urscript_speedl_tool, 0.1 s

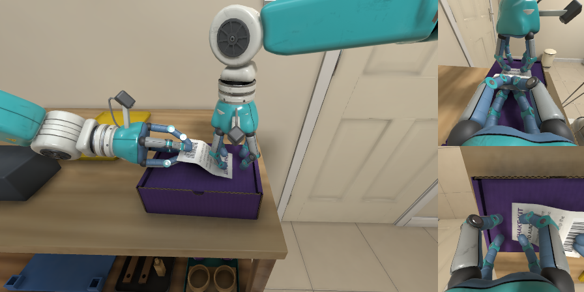R 30 236 288, 1 100 -1, -65 1 76, 40, tips 0 -27 123, 26 0 123, 0 27 123, -26 0 123. L -66 215 292, 97 20 10, 21 -68 -70, 0, tips 0 7 123, 7 0 123, 0 -7 123, -6 0 123. Base. Head 0 36. Camera 332, 0 58 81, 100 0 0

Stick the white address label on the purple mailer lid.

speedl(in_tool([-0.001, 0.002, 0.031, 0.00, 0.00, 0.00]), a=5) # right
rq_move(173) # right
set_thumb([0.000, 0.000, 0.000]) # right
set_index([0.000, 0.000, 0.000]) # right
set_middle([0.000, 0.000, 0.000]) # right
set_ring([0.000, 0.000, 0.000]) # right
speedl(in_tool([-0.003, 0.001, 0.006, 0.00, 0.00, 0.00]), a=5) # left
rq_move(255) # left
set_thumb([0.000, 0.000, 0.000]) # left
set_index([0.011, 0.000, 0.001]) # left
set_middle([0.000, -0.011, 0.009]) # left
set_ring([-0.020, 0.000, 0.010]) # left
set_base([0.000, 0.000, 0.00])
set_head([0.00, 0.00])
